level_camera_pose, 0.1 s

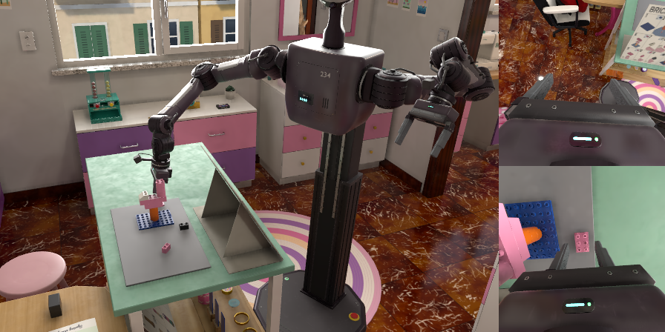R -342 904 1529, -16 98 -6, -35 0 94, 49. L 459 494 1112, -44 82 -35, -50 10 86, 110. Base. Camera 961, 1 45 89, 100 -2 0
R415726632484598494465500594049 L615624528456582465450510586110 B500500500

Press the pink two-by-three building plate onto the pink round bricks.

R414728632 L615624528456583465450510586110
